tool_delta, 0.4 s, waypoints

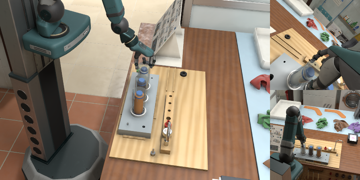R 69 917 1204, 0 100 0, 98 0 -22, 30, tips 3 15 125, 29 76 126, 6 44 69. Base. Camera 1096, 2 66 75, 100 -3 0

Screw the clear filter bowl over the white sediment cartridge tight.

R499499499500500500489t517507499i485493498m500500499 B500500500
